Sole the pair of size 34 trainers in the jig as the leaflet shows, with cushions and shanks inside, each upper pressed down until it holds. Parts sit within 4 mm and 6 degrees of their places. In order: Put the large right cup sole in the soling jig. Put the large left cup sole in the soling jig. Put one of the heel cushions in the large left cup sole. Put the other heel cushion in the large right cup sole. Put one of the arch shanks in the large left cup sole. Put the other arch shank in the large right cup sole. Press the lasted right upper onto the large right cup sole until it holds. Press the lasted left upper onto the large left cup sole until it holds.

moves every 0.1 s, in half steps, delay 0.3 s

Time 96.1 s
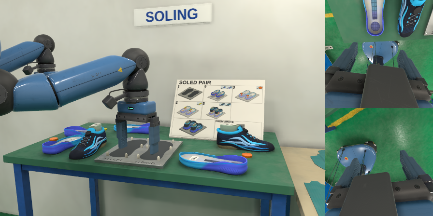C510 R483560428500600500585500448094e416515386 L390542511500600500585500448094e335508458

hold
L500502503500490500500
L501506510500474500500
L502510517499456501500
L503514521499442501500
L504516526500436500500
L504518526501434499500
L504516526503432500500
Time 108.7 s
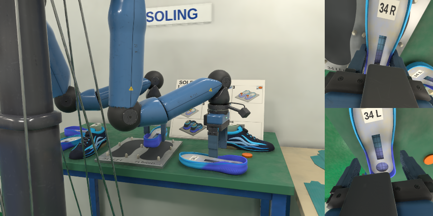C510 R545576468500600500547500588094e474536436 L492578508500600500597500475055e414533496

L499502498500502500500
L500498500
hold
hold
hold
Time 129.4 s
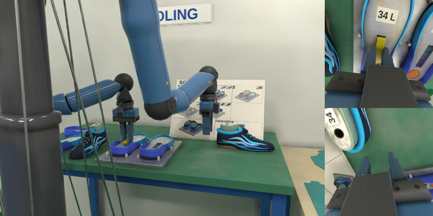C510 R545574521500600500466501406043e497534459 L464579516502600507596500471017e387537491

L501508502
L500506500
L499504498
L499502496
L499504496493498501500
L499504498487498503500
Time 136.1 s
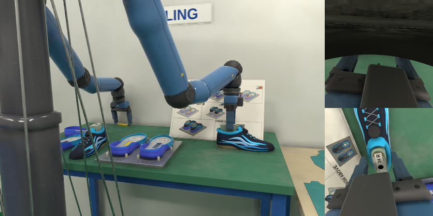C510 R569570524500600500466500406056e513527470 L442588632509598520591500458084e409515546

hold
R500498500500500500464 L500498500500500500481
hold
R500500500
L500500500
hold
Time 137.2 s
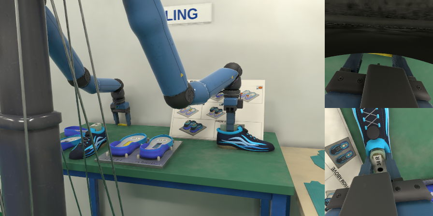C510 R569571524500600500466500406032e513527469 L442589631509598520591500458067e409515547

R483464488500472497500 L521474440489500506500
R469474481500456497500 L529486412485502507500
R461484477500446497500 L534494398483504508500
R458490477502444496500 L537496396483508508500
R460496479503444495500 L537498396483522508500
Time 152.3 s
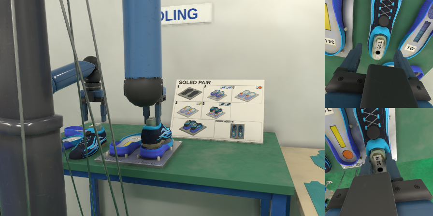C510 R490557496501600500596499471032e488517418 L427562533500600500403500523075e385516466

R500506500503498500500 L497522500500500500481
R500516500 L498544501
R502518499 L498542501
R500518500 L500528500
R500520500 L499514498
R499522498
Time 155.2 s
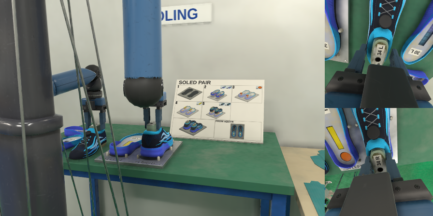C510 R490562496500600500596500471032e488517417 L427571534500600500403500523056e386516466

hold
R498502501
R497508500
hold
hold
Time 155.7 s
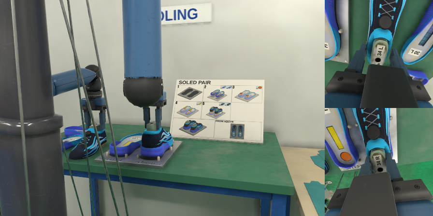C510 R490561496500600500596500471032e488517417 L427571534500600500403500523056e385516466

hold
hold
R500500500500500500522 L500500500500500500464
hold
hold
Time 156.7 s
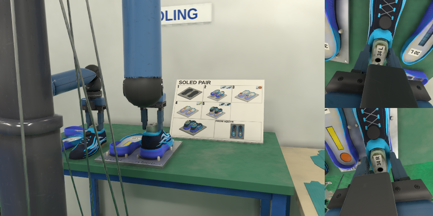C510 R490563496500600501596500471054e488517417 L427571534500600500403500523034e385516466

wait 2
R502476499 L496478493500494500500
R506452495 L494458479500486500500
R523450481 L486454455500466500500
R544458462 L478460432500448500500
R564472445 L476466424497440500500
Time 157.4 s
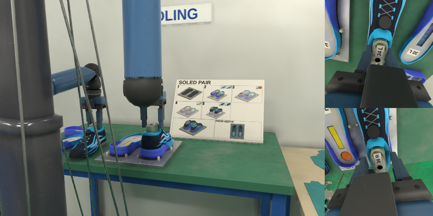C510 R490561496500600500596500471054e488517417 L427569533500600500402500521032e385516465

R575482436 L480470426497438500500
R579488435 L484474433498436501500
R576490441 L489474439498436501500
R562494452 L495474447497436500500
R545496466 L499476452497436500500
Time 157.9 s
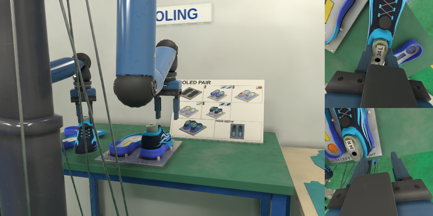C510 R505550483499600501596501471054e484516411 L422558515501600501405501468032e374511453

R524498483 L503478456497438500500
L508480460497438500500
L513486466499436498500
R500500500 L518492472499436498500
L522496477497436500500
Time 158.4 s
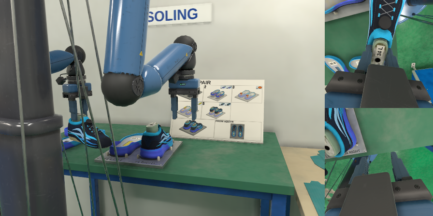C510 R518549474500600501596500471054e477515409 L421552501500600501440501420032e360506451

L527498483497436500500
L534496488499436498500
L538496492499436498500
L540496498499436498500
L545496504500436497500
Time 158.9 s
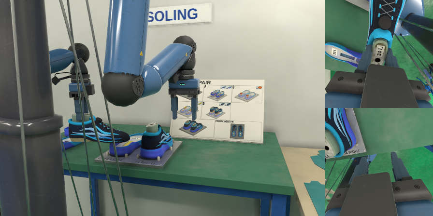C510 R518549474500600500596500471054e477515409 L427552495500600500497500400032e355507461

L550496511500438497500
L555498514500438497500
L561498520500436497500
L563496526500438497500
L563496529500442497500
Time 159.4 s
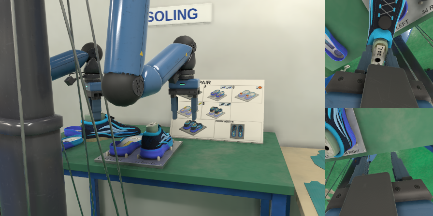C510 R518549474500600501596500471054e477515409 L439551496500600500555500417032e365512469

L561498530500446497500
L553506527500456497500
L541514521502466499500
L524518514502480499500
L511516507502492499500
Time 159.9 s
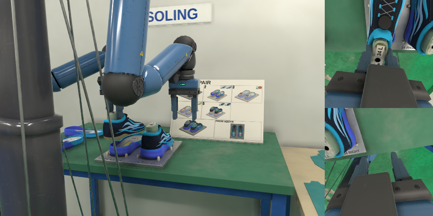C510 R518549474500600500596500471054e477515409 L456552503500600499591499459032e383517475

L501508502
hold
hold
hold
hold
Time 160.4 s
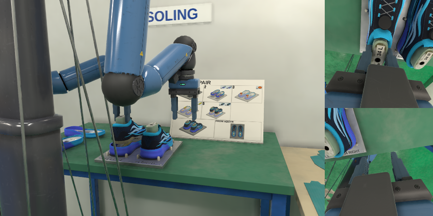C510 R518549474500600500596500471054e477515409 L461556506501600499596499471032e388517477

L500498500503498500500
L500498497
L500500490
L498504488
L498508494
L500512500
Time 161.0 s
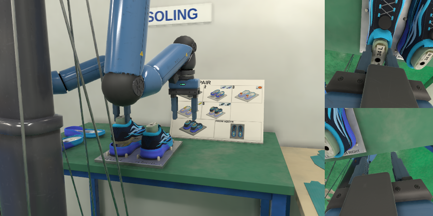C510 R518549474500600500596500471054e477515409 L461557506500600500596500472032e388517477

L500516500
L500520500
L499522498
L499522498
L499528498
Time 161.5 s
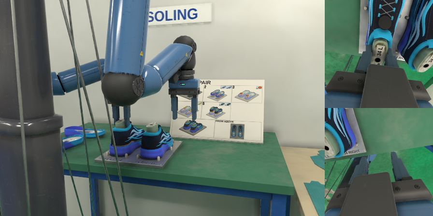C510 R518549474500600500596500471054e477515409 L460561504500600500596500472032e387517477

L497534500
hold
L497534500
hold
hold
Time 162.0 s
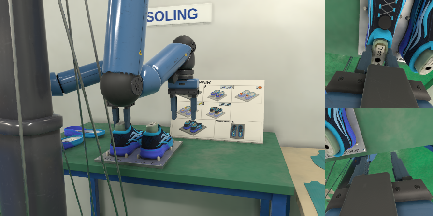C510 R517549473500600501596500471054e477514409 L460562504501600501596500472032e387517477

L499516498
L499500498
L499492498
L499486498501500502500
L499484498
hold
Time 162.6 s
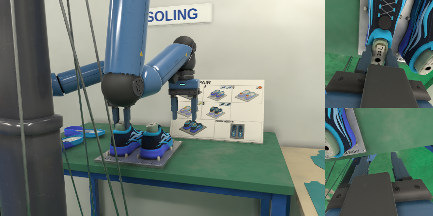C510 R518549474500600500596500471054e477515409 L460562504501600501596500472032e386517476

hold
hold
hold
hold
L500496497
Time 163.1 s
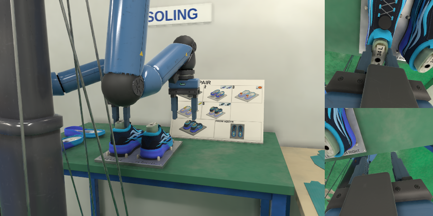C510 R518549474500600501596500471054e477515409 L460561504500600501596500472032e387517477

L499496496
hold
hold
hold
L501504502
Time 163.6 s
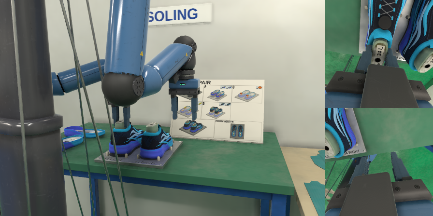C510 R518549474500600500596500471054e477515409 L460561504500600501596500472032e386517477

L501508502502502499500
L498504501
hold
hold
hold
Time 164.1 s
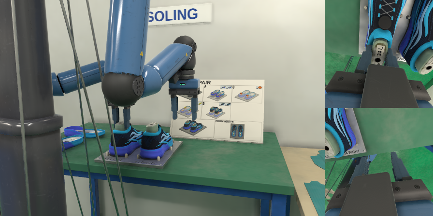C510 R518549474500600500596500471054e477515409 L460562504500600500596500472032e386517476

L500500500500500500522
hold
hold
hold
hold
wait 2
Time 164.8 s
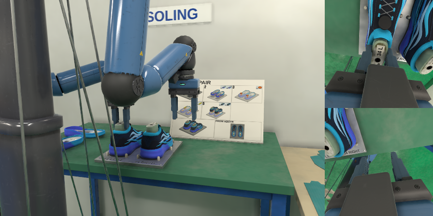C510 R518549474500600501596500471054e477515409 L460562504501600501596499471036e386517476

hold
hold
hold
L499500498
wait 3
L500476500
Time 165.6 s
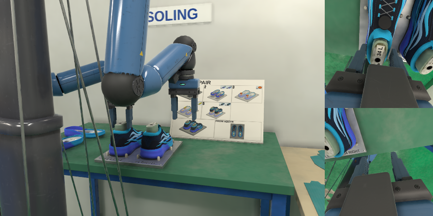C510 R518549474500600501596500471054e477515409 L460562504500600501596500471054e386517476

L494454502
L475452513
L452460526
L434472539
L422482546
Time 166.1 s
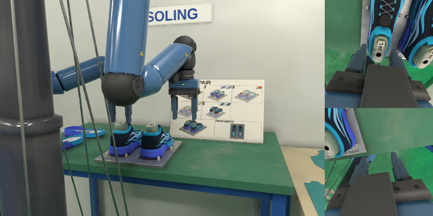C510 R518549474500600501596500471054e477515409 L459557504501600501596499471054e386517476

L416488548
L420490547
L437492536
L456494526503500500500
L477498513
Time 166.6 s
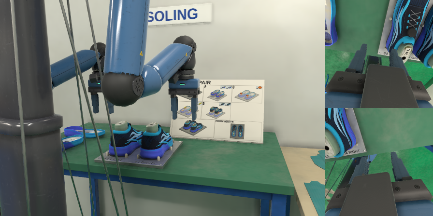C510 R517549474500600501596500471054e477515409 L439550516501600500596499471054e380516469

hold
hold
hold
hold
hold
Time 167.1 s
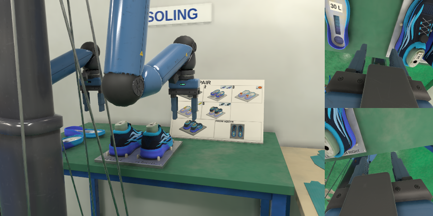C510 R518549474500600501596500471054e477515409 L431549520501600501596499471054e379515463

hold
hold
hold
hold
hold
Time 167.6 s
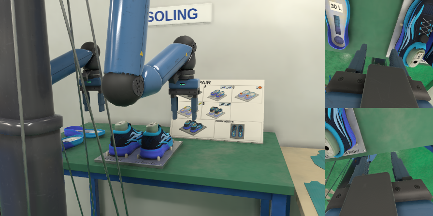C510 R518549474500600501596500471054e477515409 L431549520501600501596499471054e379515463

done
